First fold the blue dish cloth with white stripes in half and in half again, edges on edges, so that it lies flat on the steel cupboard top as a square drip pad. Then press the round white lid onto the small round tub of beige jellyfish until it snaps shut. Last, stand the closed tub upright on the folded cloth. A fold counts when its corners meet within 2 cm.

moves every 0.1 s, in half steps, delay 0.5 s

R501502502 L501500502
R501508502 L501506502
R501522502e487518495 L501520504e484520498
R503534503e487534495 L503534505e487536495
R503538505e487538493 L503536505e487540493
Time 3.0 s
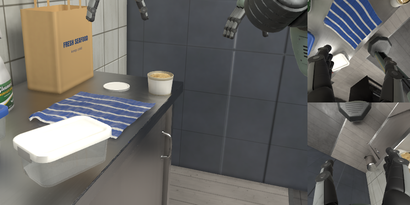C521 R584549557499600501405500468126t500425645i523574647m500574647r477574647e658463547 L477529487499600501595500532126t500576645i523426647m500426647r477426647e554448497

R501526504e487526493 L501526504e485526494
R501514502 L501512502
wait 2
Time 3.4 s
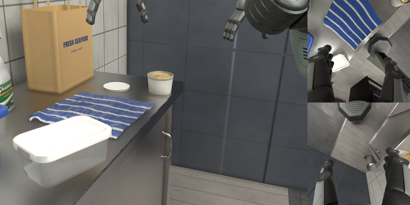C521 R584553557500600501405500468126t500425645i523574647m500574647r477574647e658467548 L477534487499600501595500532126t500576645i523426647m500426647r477426647e554452497

hold
hold
hold
Li500495498r500495498
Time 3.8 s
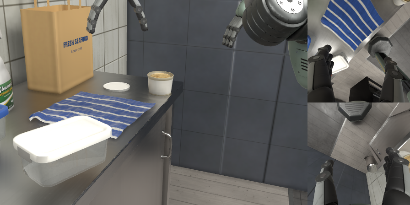C521 R584556557500600501405500468126t500425645i523574647m500574647r477574647e658470547 L477537488499600501595500532126t500576645i523426647m500426647r477426647e554455497

Li500485492r500485492
Li500483491r500483491
Li500478486r500478486
Li500484489r500484489
Li500490492r500490492
hold
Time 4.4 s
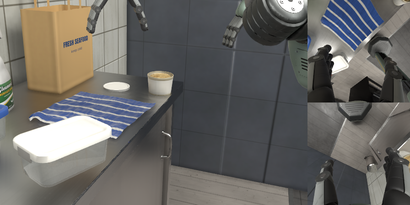C521 R584556557500600501405500468126t500425645i523574647m500574647r477574647e658470548 L477537488499600501595500532126t500576645i523423646m500426647r477423646e554455497

hold
hold
Ri500506498r500506498
Ri500516492r500516492
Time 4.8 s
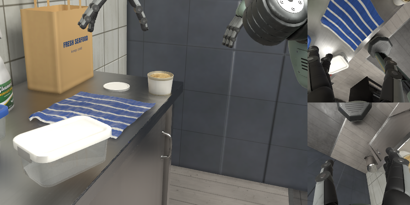C521 R584556557500600501405500468126t500425645i523574647m500574647r477574647e658470548 L477537488499600501595500532126t500576645i523400631m500426647r477400631e554455497

Ri500516492r500516492
Ri500521486r500521486
Ri500515489r500515489
Ri500511491r500511491
hold
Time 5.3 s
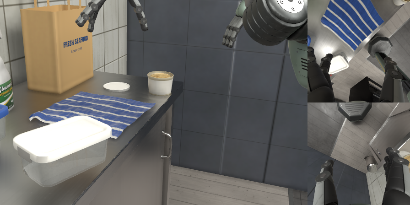C521 R584556557500600501405500468126t500425645i523577646m500574647r477577646e658470548 L477537488499600501595500532126t500576645i523398629m500426647r477398629e554455497

hold
R494502492500496502500t500502500m500498500 L505516505500494500500t500498500m500502500
R484500482501492504500t500506500m500495500 L506534508500486500500t500495500m500506500
R473500469502488507500t500509500m500492500 L508552508498478500500t500492500m500509500
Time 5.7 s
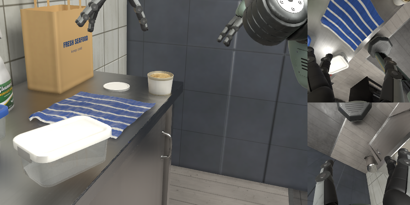C521 R584556557500600501405500468126t500424645i523599632m500574647r477599632e658470548 L477537488499600501595500532126t500576645i523398629m500426647r477398629e554455497

R463500458502484509500t500510500m500490500 L510568511498470500500t500490500m500510500
R457500450504480509500t500510500m500490500 L511576513500466502500t500490500m500510500
R454498445505478512500t500508500m500490500 L513580513500466502500t500492500m500504500e480528522
R452496443505478512500t500507499m500490499 L514580512500466500500t500500499m500503500
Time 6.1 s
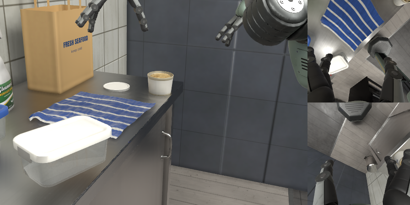C521 R582556556499600501406499466126t500426645i523602629m500572647r477602629e658470547 L477539488500600501594500535126t500574645i523398629m500428647r477398629e554456499

R452498443505478512500t500506499m500489499e461492476 L514580512500466500500t500501500
R450498443505478512500t500506500m500489500e459492474 L511580513500466500500t500499500
R450498443505478512500t500507500m500489500e457494473 L511580513500466502500t500499500m500503500
R452498445505478512500t500508500m500489500 L511580513500466502500t500490501i500504503m500517501r500504503
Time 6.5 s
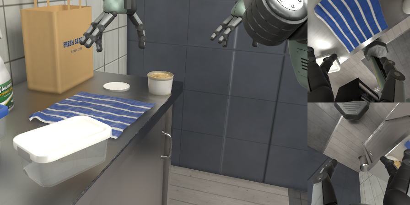C521 R573556545492600503412494454105t500438646i523603629m500560647r477603629e654470546 L479554490499600500583500556105t500563646i523398629m500440647r477398629e553462505

R452498443508478510500t500509500m500495500 L513580513500464500500t500498500i500499500m500500499r500499500
R455500448508478510500t500509499m500495500 L511578513500466500500i500499499m500496499r500499499
R458498453506480510500t500509500m500496500 L512574511498468501500t500502499m500492499
R471498466504488507500t500509500 L508556510500476502500e471528507
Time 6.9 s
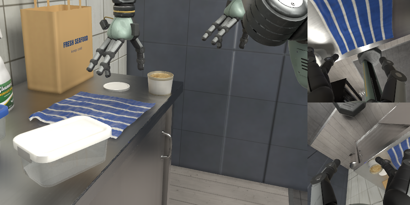C521 R563555532483598506421490439085t500444645i523603629m500547646r477603629e648469541 L481572492500600500566500575103t500562645i523398629m500441647r477398629e549469510

R481500477503492505500t500499500m500499500 L508540510500484500500
R492502490501494502500t500508499i500498502m500484497r500498502 L505520505500492500500
Rt500501500i500500501m500499500r500500501
Rt500505500
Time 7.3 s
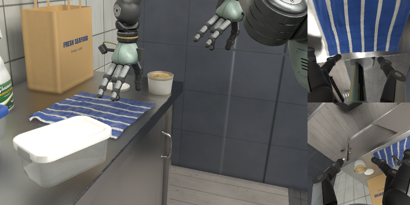C521 R552554520475596508433488426067t500454645i523603629m500539646r477603629e641468537 L483590494500600500544500590097t500559646i523398629m500444647r477398629e545478515

hold
hold
Ri500502498r500502498
R503502505i500502498r500502498 L501502504
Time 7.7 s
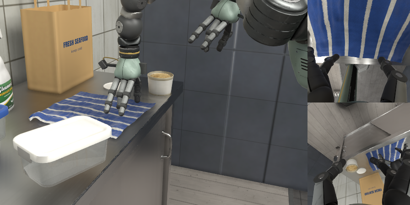C521 R548554515472596508438488422052t500460645i523602630m500530645r477602630e639468535 L484597495500600500534500594100t500560645i523398629m500443646r477398629e543480516

hold
R503502505
R503502505
Ri500503497r500503497
hold
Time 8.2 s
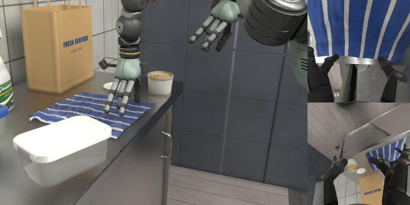C521 R548554515472596508438488422055t500463645i523601631m500535646r477601631e639468535 L484597495500600500535500594100t500560645i523398629m500443646r477398629e543480516

L503508503
L504524501
L504536501
L502540500e470526503
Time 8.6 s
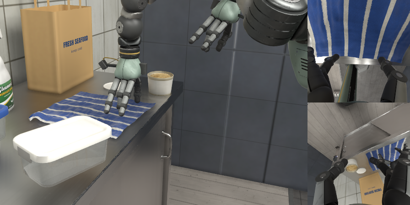C521 R548554515472596508438488422055t500463645i523601631m500535646r477601631e639468535 L484597496500600500535500594100t500560645i523398629m500443646r477398629e543480516

L502530500
L502516500
L503506503
L503504503
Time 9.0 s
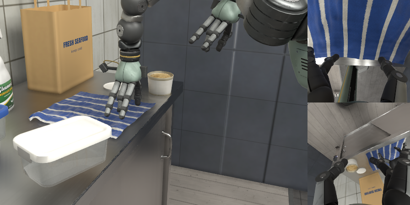C521 R548554515472596508438488422055t500463645i523601631m500535646r477601631e639468535 L485601495500600500535500594100t500560645i523398629m500443646r477398629e542483517

L507506504
L515506506e489496493
L523506506e492486490
L526506504
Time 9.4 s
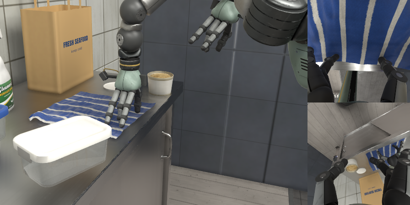C521 R548554515472596508438488422055t500463645i523601631m500535646r477601631e639468535 L485606495500600500535500594100t500560645i523398629m500442646r477398629e540486517

L521506505e497496497
Lm500501501
hold
hold
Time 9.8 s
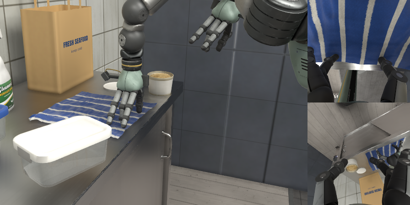C521 R548554515472596508438488422055t500463645i523601631m500535646r477601631e639468535 L487606496500600500535500594101t500560645i523398629m500442646r477398629e541484516

hold
R493508496501496506500 L501488502t500497500m500504500
R484518490503490511500 L499470504t500494500m500507500
R473528483506484518500 L488450507t500490500m500509500
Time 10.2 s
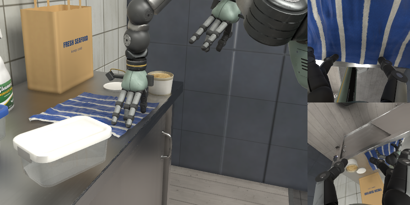C521 R548554515472596508438488422055t500463645i523601631m500535646r477601631e639468535 L489606496500600500535500594101t500559645i523398629m500441646r477398629e542482516

R464536477508478525500e479518501 L476440513500500502500t500490500m500510500
R461540474509476529500e475522500 L458448521501502502500t500492500m500511500
R459540474509478529500 L440466527501502502500t500494500m500511500
R457542473512478528500 L426486532501500502500t500494500m500511500
R457542473514478528500 L422500534501500504500t500493500m500505500e436514482
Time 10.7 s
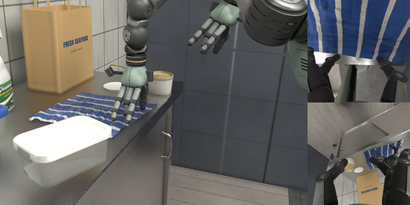C521 R544557513464593508445486418055t500463645i523601631m500535646r477601631e638470537 L488599496500600500535500594090t500555645i523398629m500448647r477398629e544479515

R457542473516478529500 L422504533t500492500m500504500
R459542474516480529500 L426504532501500504500t500497500m500501500
R459542474516480529500 L426504533t500488499i500502502m500524495r500502502
R457542475518482529500e456574504 L424504535501500504500t500499500i500499500m500501500r500499500
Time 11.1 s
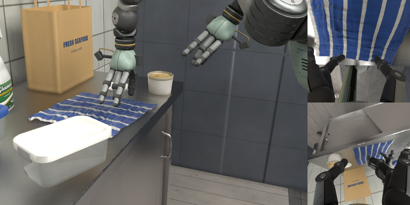C521 R534566506444583507463483409055t500463645i523601631m500535646r477601631e634476538 L476591501498600501535500594069t500547645i523398629m500461647r477398629e540476511

R444544476518484529500e455606514 L424506533503500505500t500498500
R431546477516484527500e456620510 L426506533503502505500
R424542484514488520500e459624500 L431504531501502504500
R420536491509494514500e470640497 L440504527501500504500
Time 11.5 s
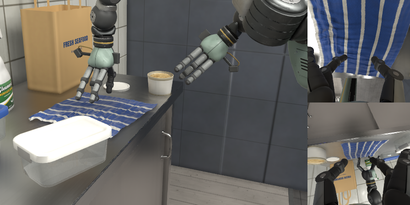C521 R524575500427568506482489402055t500463645i523601631m500535646r477601631e627484538 L458592508496600501536500593054t500540645i523398629m500469646r477398629e528480508

R429526495e482644491 L454504522501500504500
R446518501501498502500e491634486 L465502516
R468510507e494586484 L481500512501500502500
Re491532486
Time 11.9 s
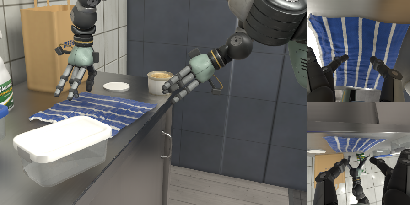C521 R509584494415553505494498400055t500463645i523601631m500535646r477601631e619508541 L442592515493600503536500593055t500538645i523397629m500465647r477397629e517486503

hold
hold
hold
hold
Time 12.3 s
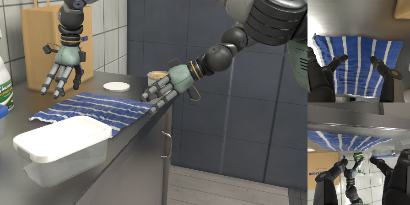C521 R496588494414550504495500400055t500463645i523601631m500535646r477601631e618534541 L433593518491600503536500593056t500538645i523397629m500465647r477397629e511490500

hold
L503502503
hold
L504502501
hold
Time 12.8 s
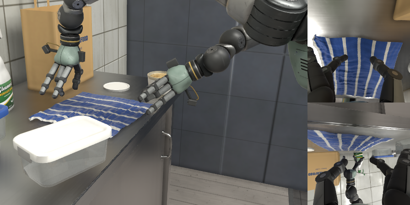C521 R496588494413550504495500400055t500463645i523601631m500535646r477601631e618534541 L433593518491600504536500593056t500538645i523397629m500465647r477397629e511491500

R501502502
L508502500
L525504492499498498500
L546508480497498495500
L570512466496498491500
L587518457496496491500e526482512
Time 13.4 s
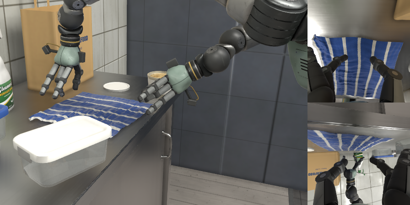C521 R496588494413550504495500400055t500463645i523601631m500535646r477601631e618534541 L433593518491600504536500593056t500538645i523397629m500465647r477397629e511491500

L590526458496496491500
L585534465496496493500
L563536476
L540532489499500498500
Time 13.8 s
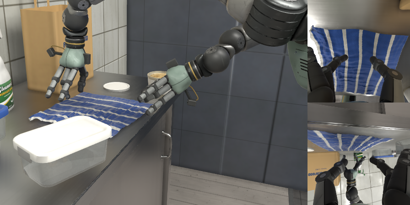C521 R496588494413550504495500400055t500463645i523601631m500535646r477601631e618534541 L443595513495600502535500594056t500538645i523397629m500465647r477397629e516488504

L519518496
hold
hold
hold
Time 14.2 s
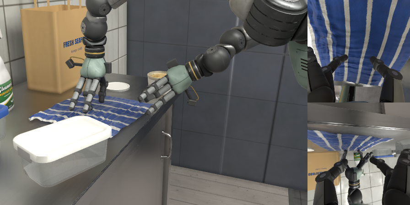C521 R496588494413550504495500400055t500463645i523601631m500535646r477601631e618534541 L460601505499600500532501595056t500538645i523397629m500465647r477397629e525486509

hold
hold
L501500504
hold
hold
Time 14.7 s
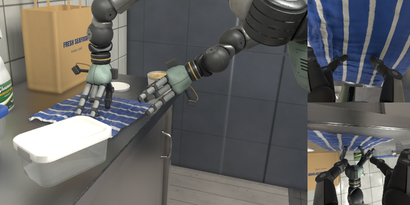C521 R496588494413550504495500400055t500463645i523601631m500535646r477601631e618534541 L462604504500600500533500594056t500538645i523397629m500465647r477397629e525487510

hold
L501504502
L501510502
L501512502
L500510502
L502508500
L502508500500498500500
L506508501t500499500
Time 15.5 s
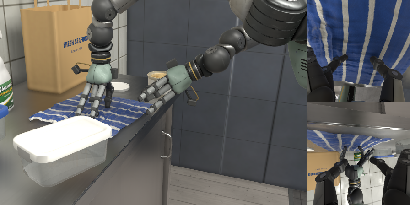C521 R496588494413550504495500400055t500463645i523601631m500535646r477601631e618534541 L462604504500600500533500594056t500538645i523397629m500465647r477397629e525487510

L510506500500500500500
L516506500
L523506499
L527506500
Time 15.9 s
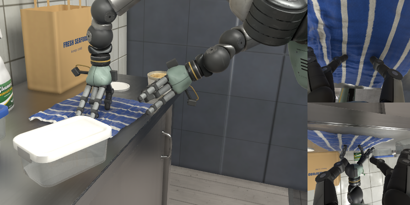C521 R496588494413550504495500400055t500463645i523601631m500535646r477601631e618534541 L462605504500600500533500594056t500538645i523397629m500465646r477397629e524488510

L527506500
L525506500t500500501
L520506501
L514506501t500501501m500500501
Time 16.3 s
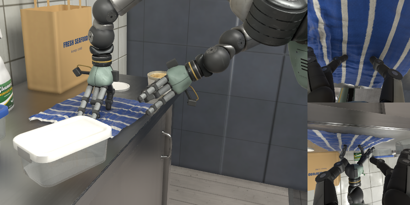C521 R496588494413550504495500400055t500463645i523601631m500535646r477601631e618534541 L464605504500600500532500595055t500537645i523397629m500465646r477397629e526487511

hold
Lt500503501
hold
Lt500503500
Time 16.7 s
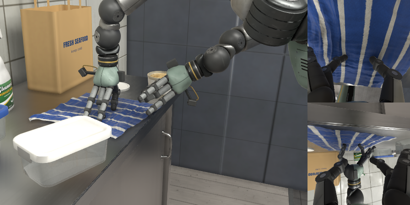C521 R496588494413550504495500400055t500463645i523601631m500535646r477601631e618534541 L468605504499600500532500595054t500536645i523397629m500464646r477397629e529486512

Lm500501500
Lt500504500
R499512504499498504500
R495530503498494510500 L507508504
R491544504499492514500
R488550505500490518500
R487552503499490520500 Lt500504500
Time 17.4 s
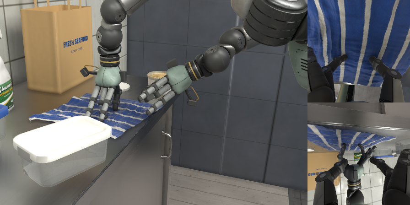C521 R496588494413550504495500400055t500463645i523601631m500535646r477601631e618534541 L469605503499600500532500595054t500536645i523397629m500464647r477397629e530486512

R487554503499490520500
R487548501500490518500
R491540502499492514500e510588469 Lt500504501
R497524503500496508500e516576477
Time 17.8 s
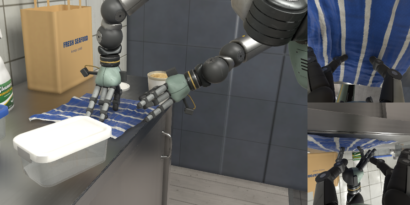C521 R494596494409541499501499400055t500463645i523601631m500535646r477601631e619539540 L469605503499600500532500595055t500536645i523397629m500464647r477397629e530486512

R499514504501498504500
R499514504500500502500
Re497512487
R501510502t500499500
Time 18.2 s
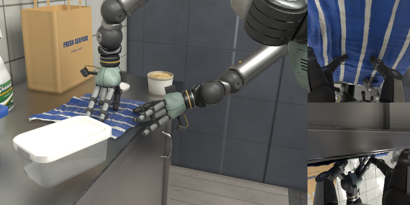C521 R490606494405529492508499400055t500463645i523601631m500535646r477601631e620553536 L469605503499600500532500595055t500537645i523397629m500465647r477397629e530486512

hold
hold
hold
R501510504500500498500 Lt500503501
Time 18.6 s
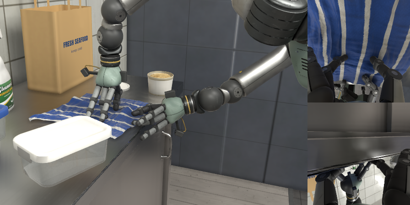C521 R490607494404526492508501400054t500463645i523601631m500535646r477601631e622558535 L469605503499600500532500595055t500538645i523397629m500465647r477397629e530486512

hold
R503510503500500498500 Lm500499500
Rt500499501
Rm500501501 Lt500503500
hold
R501510504
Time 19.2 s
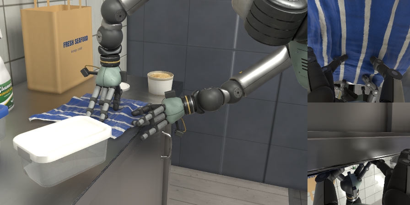C521 R490607494404526492508502400054t500463645i523601631m500535646r477601631e622558535 L469605503499600500532500595055t500538645i523397629m500465647r477397629e529486512

Rt500499500m500501500 Lt500503500
L501500502500500500500
L501482504
Rt500498500 L497462505498500500500t500501500
L470454513500500502500t500498500m500501500
R503508503 L439456524501500504500
L414474531501500506500
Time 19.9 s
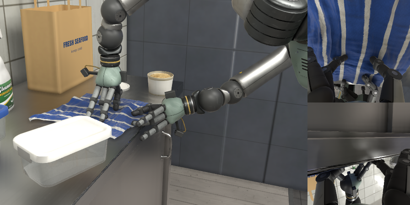C521 R490607494404526493508502400055t500463645i523601631m500536647r477601631e622558535 L469605503500600501532500595056t500538645i523397629m500464646r477397629e529486512

R503510505 L401488536501500506500
L403498536501500506500e423530461
L405498535502498507500
L423498529502498507500
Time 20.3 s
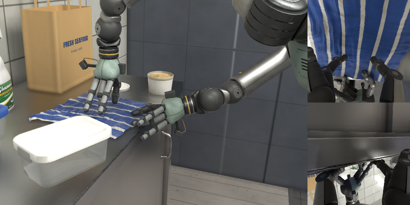C521 R490607494404525492508502400055t500463645i523601631m500536647r477601631e622558535 L465597505498600501532500595057t500539645i523397629m500464647r477397629e529482510

L445498522501500506500
L472500514501500504500
hold
R503510503
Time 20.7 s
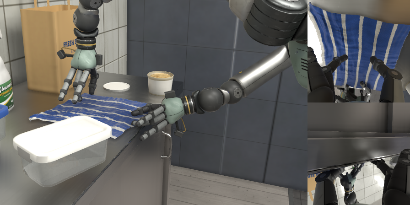C521 R490607494404526492508502400055t500463645i523601631m500536647r477601631e622558535 L443594512494600501532501595056t500538645i523397629m500465647r477397629e515488503

L503500503
hold
hold
hold
